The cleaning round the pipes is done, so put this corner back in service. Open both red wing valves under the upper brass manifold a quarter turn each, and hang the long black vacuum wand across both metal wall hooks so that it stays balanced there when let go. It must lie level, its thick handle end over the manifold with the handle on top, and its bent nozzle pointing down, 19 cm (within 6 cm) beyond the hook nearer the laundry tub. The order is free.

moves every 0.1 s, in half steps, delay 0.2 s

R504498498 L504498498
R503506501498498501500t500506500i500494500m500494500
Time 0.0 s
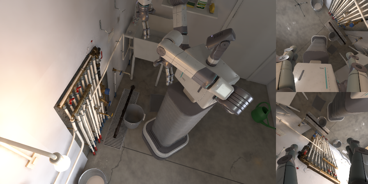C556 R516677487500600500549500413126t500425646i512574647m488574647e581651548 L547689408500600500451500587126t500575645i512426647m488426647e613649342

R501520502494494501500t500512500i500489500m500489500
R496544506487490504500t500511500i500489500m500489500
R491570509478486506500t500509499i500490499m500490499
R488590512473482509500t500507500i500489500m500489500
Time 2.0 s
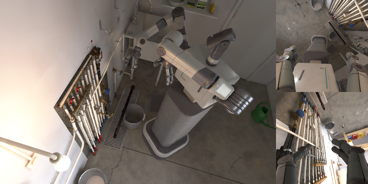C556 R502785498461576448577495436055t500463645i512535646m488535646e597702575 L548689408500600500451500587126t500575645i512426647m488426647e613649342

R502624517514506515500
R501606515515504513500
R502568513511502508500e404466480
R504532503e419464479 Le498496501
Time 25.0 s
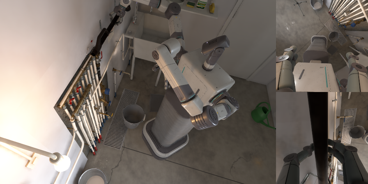C556 R467722568460591508588541475025t500476645i512518646m488518646e583688567 L547700408500600500451500587126t500575645i512426647m488426647e592683336

R504500498t500499500i500502500m500502500
Rt500499500i500503500m500503500
Rt500494499i500509500m500509500
Rt500487499i500514500m500514500
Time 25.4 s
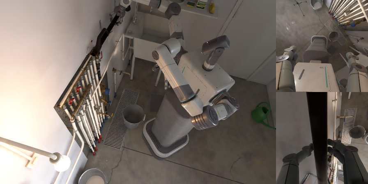C556 R467723568460591508588541476030t500473646i512520646m488520646e583688567 L547700408500600500451500587126t500575645i512426647m488426647e592683337

Rt500490500i500513501m500513501
Rt500495500
hold
Ri500502500m500502500
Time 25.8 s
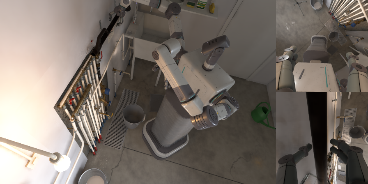C556 R467723568460591508588541476053t500463645i512533646m488533647e583688567 L547700408500600500451500587126t500575645i512426647m488426647e592683337

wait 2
R504494500
hold
R504490498
R507486496
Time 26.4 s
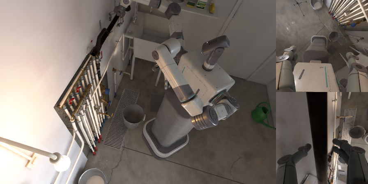C556 R467722568460591508588541476056t500463645i512536647m488536647e583688567 L547700408500600500451500587126t500575645i512426647m488426647e592683337

R512480497
R516470497
R522462496
R532460493
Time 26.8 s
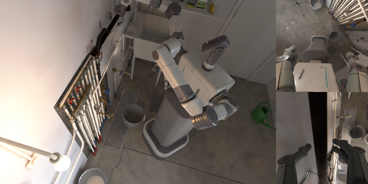C556 R468719567460591508588541476056t500463645i512536647m488536647e584687566 L547700408500600500451500587126t500575645i512426647m488426647e592683337

R543466488
R554476478499500503500
R558488472502500504500
R538492482e521526512
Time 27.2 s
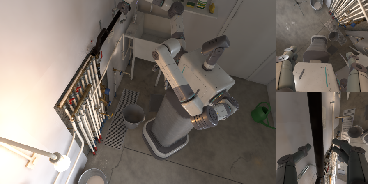C556 R476713565459591508588542475056t500463645i512536647m488536647e591685566 L547700408500600500451500587126t500575645i512426647m488426647e592683337

Re488548521
Re474556524
Re474552519
R502498499e473552518
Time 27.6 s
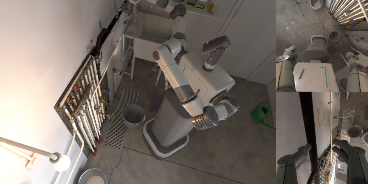C556 R481712563458590509587543476056t500463645i512536647m488536647e592693569 L548700408500600500451500587126t500575645i512426647m488426647e592683337

Re471552514
R507494496500500500500e472548511
Re469548509
R506496495t500502501i500498500m500498500e474542506
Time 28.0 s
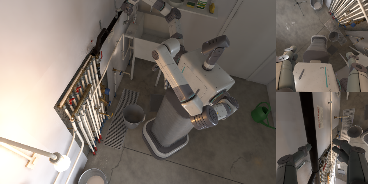C556 R481712563458590509587543476056t500463645i512536647m488536647e586704573 L547700408500600500451500587126t500575645i512426647m488426647e592683337

R518506469503500505500t500508501i500492500m500492500e509522505
R537512435506500513500t500505500i500497500m500497500e545512505
R541518407508498521500t500507499i500494499m500494499e551510504
R533524386510498524500t500502500i500498500m500498500e535514503
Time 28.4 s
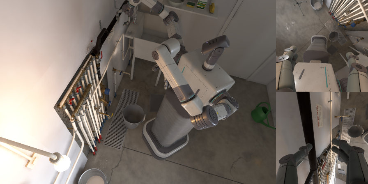C556 R484714556454588510585547477046t500468646i512531647m488531647e588710574 L547700408500600500451500587126t500575645i512426647m488426647e592683337

R520528377510498526500t500505500i500495500m500495500e514510502
R510534375510498526500t500501500i500499500m500499500e493504499
R502532377510498524500t500511497i500492498m500492498e470496499
R500532376510498524500t500502500i500498500m500498500e448494499
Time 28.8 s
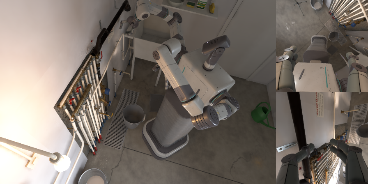C556 R488720531438577517575564482039t500472645i512528647m488528647e592711574 L548700408500600500451500587126t500575645i512426647m488426647e592683337

R493528376510498526500t500504499i500497499m500496499e416494492
R490528378510498526500t500497501i500501501m500501501e387504484
R484528376510498524500e358518469
R478528377510498524500e340538449
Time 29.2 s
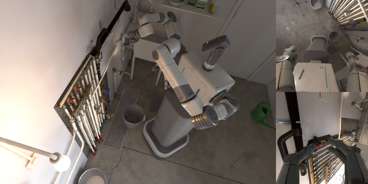C556 R485727505425562521562578489031t500476644i512524646m488524646e574711572 L547700408500600500451500587126t500575645i512426647m488426647e592683337

R471526381509498522500
R467526378509498522500
R464524380509500522500
R460524382509500522500e386564384
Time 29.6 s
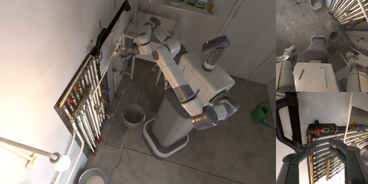C556 R479733480415548524548588495034t500474645i512525647m488525647e540722557 L547700408500600500451500587126t500575645i512426647m488426647e592683337

R463520396508498521500e421538405
R470512415507498519500e445524424
R472512425505498515500e457508430
R469514426504498513500e460466435 L505498502
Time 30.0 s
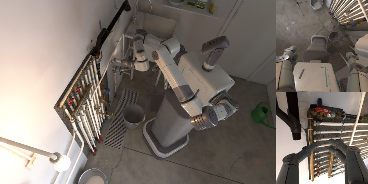C556 R470738458410534526535594500034t500474645i512525647m488525647e521732536 L547700408500600500451500587126t500575645i512426647m488426647e592683337

R465514424504498513500e460436432
R461514421507498514500e464432422
R456520410507500514500e466432399
R448520398506498517500e471434385
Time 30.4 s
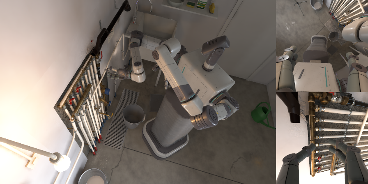C556 R462741442406523527525597504034t500474645i512525647m488525647e513722520 L547700408500600500451500587126t500575645i512426647m488426647e592683337

R442522390509498518500e480444367
R443522392509498518500e491454362
R451522404507498514500e501466369
R457518416504498513500e511470381
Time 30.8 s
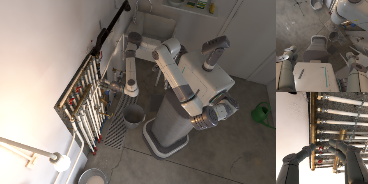C556 R449745420404509527512599510034t500474645i512525647m488525647e508710493 L547700408500600500451500587126t500575645i512426647m488426647e592683337

R468510440503498510500e514478411
R484508463503498505500e512488438
R494504483e509490464
R498500492e507490479
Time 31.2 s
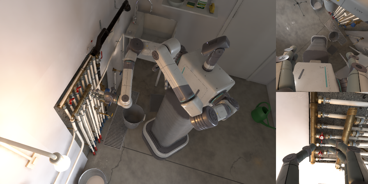C556 R441748406404500527504599513034t500474645i512525647m488525647e511704474 L548700408500600500451500587126t500575645i512426647m488426647e592683337

hold
hold
hold
hold
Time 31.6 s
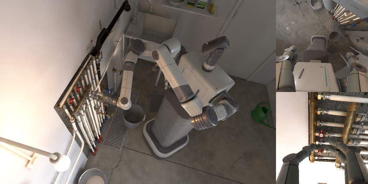C556 R441749405404500526504599513034t500474645i512525647m488525647e512703471 L548700408500600500451500587126t500575645i512426647m488426647e592683337

hold
hold
R501498502
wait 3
R490496503508500498500i500499500m500499500e505490488
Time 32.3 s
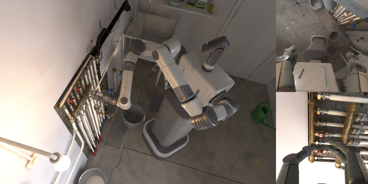C556 R440749405404500526504599513034t500474645i512525647m488525647e512703472 L547700408500600500451500587126t500575645i512426647m488426647e592683337

R475496508520500495500t500504499i500496499m500496499e508482480
R453492514532500493500t500501500i500498500m500498500e506486486
R441494515539500490500t500503500i500497500m500497500
R441496515535500490500t500507499i500494499m500494499
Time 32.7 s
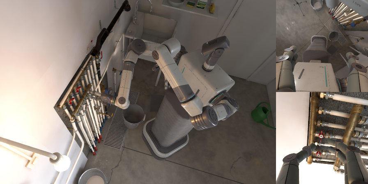C556 R435748407404500527507596527030t500476645i512523646m488523646e513700470 L548699408500600500451500587126t500575645i512426647m488426647e592683337

R448496516528500493500t500501500i500499500m500499500
R460496513520500495500t500498501i500502501m500502501
R471496510518500496500t500500501i500499501m500499501
R485498505523500493500t500502500i500498500m500498500
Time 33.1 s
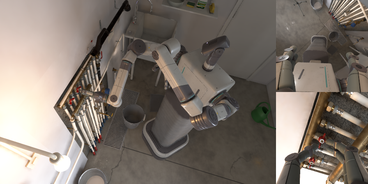C556 R423748410404500527513588546025t500478645i512521646m488521646e513701469 L547700408500600500451500587126t500575645i512426647m488426647e592683337

R493498504531498491500t500509498i500493498m500493498
R499496503541500489500t500501500i500498500m500498500
R504498503549500487500t500505499i500495499m500495499
R505498502557500484500t500497501i500501501m500501501
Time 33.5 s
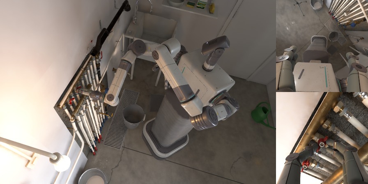C556 R420749411404500527518574565018t500483644i512518646m488517646e513700468 L548700408500600500451500587126t500575645i512426647m488426647e592683337

R504498503563500483500
R504498503565500482500
R502498504565500482500i500496499
R502498504551500486500t500503500
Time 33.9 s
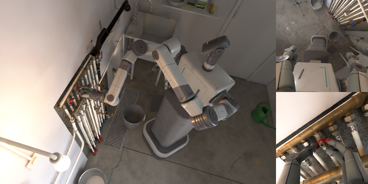C556 R420749411404500526525537590025t500478646i512522648m488518647e515697466 L548700408500600500451500587126t500575645i512426647m488426647e592683337

R504496503536500491500i500494499
R501496502528500493500t500504500
R501496502525500492500t500505499i500493498e496508502
R502496504523500493500i500492498
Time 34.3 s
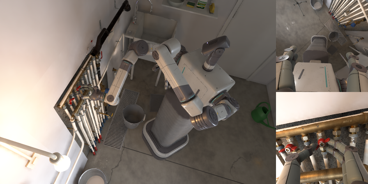C556 R420749412404500526526508596025t500478646i512522648m488518647e516696464 L548700408500600500451500587126t500575645i512426647m488426647e592683337

R502496504524500495500t500505498i500491497
R502496504526500494500
R501496502526502494500t500506498i500491497
R503496501524502495500t500507498i500490497
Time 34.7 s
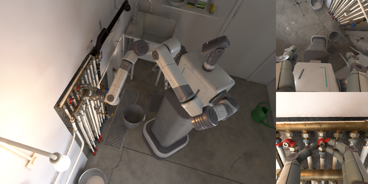C556 R420749412403500526526491596025t500478646i512521647m488518647e516695465 L547700408500600500451500587126t500575645i512426647m488426647e592683337

R503496501523500493500e498506501
R504496503525500492500t500507498i500489497e495508509
R502496504528500493500t500508498i500488496
R502494504544500490500e501502497
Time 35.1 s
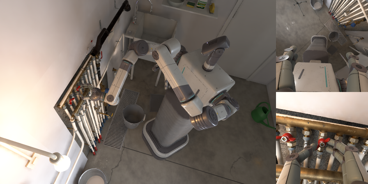C556 R420749412404500527526474593024t500478646i512521647m488518647e515696465 L547700408500600500451500587126t500575645i512426647m488426647e592683337

R504494503559500485500i500488496e500502500
R504494503563500483500t500509498i500487496e496506506
R504494503556500486500t500509497
R504494503541500489500t500510497i500486496
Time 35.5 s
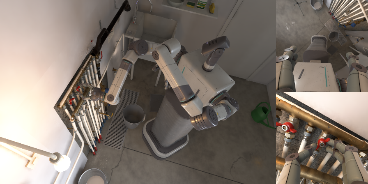C556 R420749413404500526521441578024t500478646i512521647m488518647e515696466 L547700408500600500451500587126t500575645i512426647m488426647e592683337

R503494501531500491500i500486495
R503494501526500494500
R503494501522500496500t500511497i500485495e499506498
R503496501520500495500
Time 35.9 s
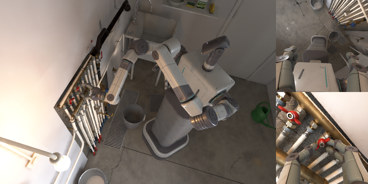C556 R420749413404500526517423561024t500478646i512521647m488518647e516694465 L548700408500600500451500587126t500575645i512426647m488426647e592683337

R503496501520500495500t500511496i500485495e495510504
R503494501520500495500t500511496
R503496501520500495500t500512496i500484495
R504496500498500501500t500513496i500483494
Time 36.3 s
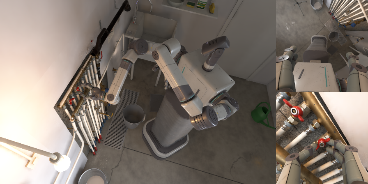C556 R421749413404500526514415551025t500478646i512521647m488518647e515695467 L547700408500600500451500587126t500575645i512426647m488426647e592683337

Rt500514496i500482494
Rt500514496i500482494
Rt500514495i500482494
Rt500515495
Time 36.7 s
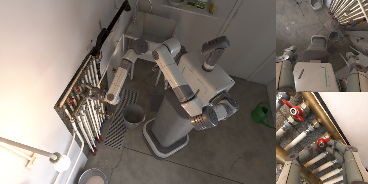C556 R421749413404500526514417554024t500478646i512521647m488518647e515695467 L547700408500600500451500587126t500575645i512426647m488426647e592683337

Rt500513495i500483494m500503500
R504496500500500500500t500510495i500486494m500505500
R506496499491500504500i500487494
R513498496479500508500t500509496
R527500491469500509500t500509496i500489495
R534498483461500510500t500507497i500491496
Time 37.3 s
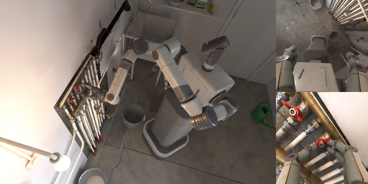C556 R420749413404500527516421559025t500479645i512519646m488522647e515696467 L547700408500600500451500587126t500575645i512426647m488426647e592683337

R535496476455500513500t500505498i500494497
R523496469443500516500t500495502i500502501
R506498466435500518500t500491503i500510504
R496498464432500520500t500491503i500511504
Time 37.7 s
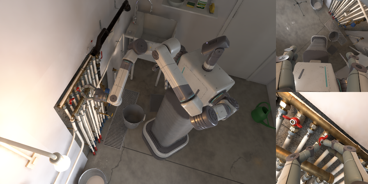C556 R426749409404500527522444580014t500486642i512511642m488523647e514698467 L548700408500600500451500587126t500575645i512426647m488426647e592683337

R493498463432500520500i500509503
R494498465429498519500
R494496465427498520500e503528474
R494496465428500522500e510524462
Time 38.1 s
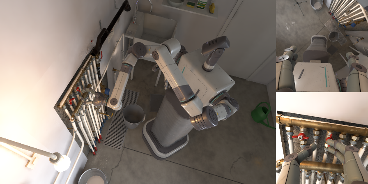C556 R425749401404500527527494596028t500477645i512521646m488523647e513705463 L547700408500600500451500587126t500575645i512426647m488426647e592683337

R495496462427500520500e511522455
R493498463427500520500e515522457
R492496461426500521500e515520453
R492492466432500520500e519514453
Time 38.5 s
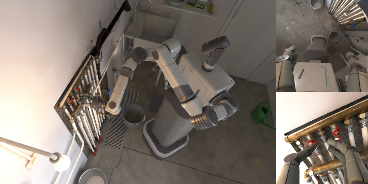C556 R423749394404500527524547585029t500476645i512523647m488523647e516709455 L548700408500600500451500587126t500575645i512426647m488426647e592684337

R492500470440498518500
R484496481457498512500
R477498493477500507500
R473496504496500502500e512514479
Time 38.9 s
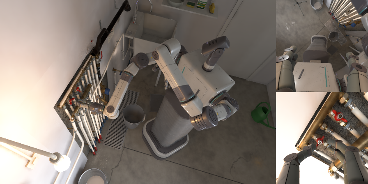C556 R420749387404500527514583554029t500476645i512523647m488523647e519713448 L548700408500600500451500587126t500575645i512426647m488426647e592683337

R475498508510500497500t500501500i500498500m500498500e512512479
R483492506522500494500i500499500e508510485
R494500505531500491500t500508498i500494498m500493498e505512491
R500498504541498489500t500503500i500497500m500497500e503504492
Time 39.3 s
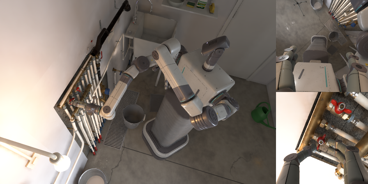C556 R414749387404500527514584553028t500477645i512522647m488522647e520715445 L547700408500600500451500587126t500575645i512426647m488426647e592683337

R502496504547500486500t500505499i500495499m500496499
R504500503557500484500t500511496i500492498m500492498
R504502505563500483500t500514494i500490496m500490496
R503502505566500481500t500507497i500494498m500497499
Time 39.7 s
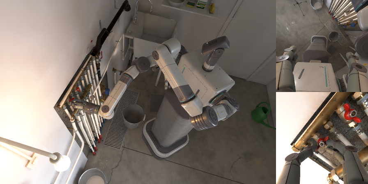C556 R413749388404500527521562576022t500479645i512519646m488517646e521714444 L548700408500600500451500587126t500575645i512426647m488426647e592683337

R504502505568500480500t500505498i500495498m500502500
R505500506569500482500
R505500506569500482500t500506498i500493498m500501500
R505500506570500479500t500508498i500492498m500499500
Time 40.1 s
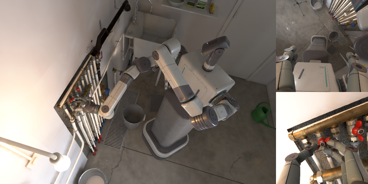C556 R414749388404500527526517595019t500480644i512520646m488513644e521712444 L548700408500600500451500587126t500575645i512426647m488426647e592683337

R505498506570500479500t500510497i500491498m500497500
R504498505569500482500
R504496505569500482500t500508497m500499499
R504496505563500483500t500505498i500493498m500501500
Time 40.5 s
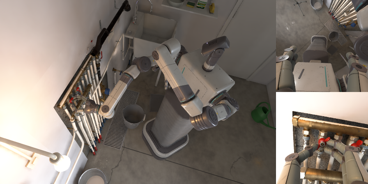C556 R414750389404500526525466591018t500481645i512520646m488512644e522711444 L548700408500600500451500587126t500575645i512426647m488426647e592683337

R503496505555500484500t500504499i500494498m500503501
R504496505543500488500t500503499m500503501e497508504
R504496503531500491500m500503501
R502496504525500492500t500503499
